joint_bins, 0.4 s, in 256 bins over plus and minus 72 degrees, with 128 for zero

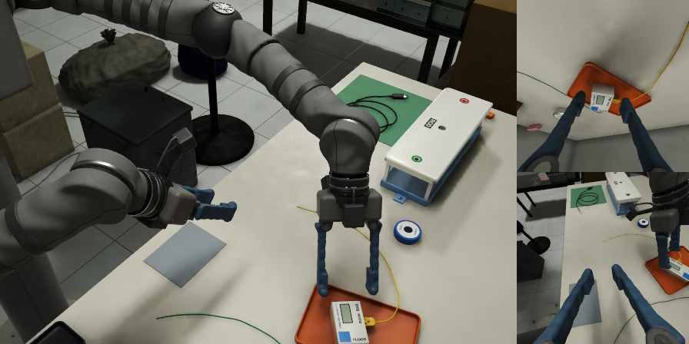R joints 56 6 -54 85 -134 83 -55, 546 190 171, 5 73 -68, 100 -1 7, 35. L joints 75 32 -83 46 -97 66 121, 769 269 65, 34 -37 -87, 73 68 0, 67. Camera 975 -219 784, -47 57 -67, 77 64 1

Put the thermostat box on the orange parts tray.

128 128 128 128 128 128 128 73 135 137 127 140 126 134 133 138
